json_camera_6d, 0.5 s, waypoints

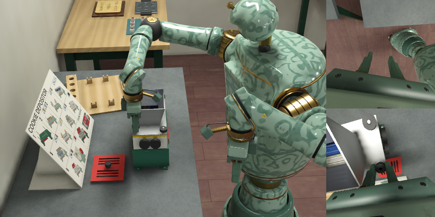R -98 64 1606, 3 83 56, 3 56 -83, 26. L 195 167 1174, 3 83 55, 25 -54 80, 42. Base. Camera 1125, -2 -83 -56
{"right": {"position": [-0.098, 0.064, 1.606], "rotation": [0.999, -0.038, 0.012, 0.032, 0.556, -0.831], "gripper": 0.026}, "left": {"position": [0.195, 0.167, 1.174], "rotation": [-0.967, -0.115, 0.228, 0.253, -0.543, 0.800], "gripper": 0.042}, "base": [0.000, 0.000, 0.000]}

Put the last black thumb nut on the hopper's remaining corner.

{"right": {"position": [-0.098, 0.068, 1.609], "rotation": [0.999, -0.038, 0.011, 0.031, 0.555, -0.831], "gripper": 0.016}, "left": {"position": [0.195, 0.167, 1.174], "rotation": [-0.967, -0.116, 0.228, 0.253, -0.542, 0.801], "gripper": 0.042}, "base": [0.000, 0.000, 0.000]}
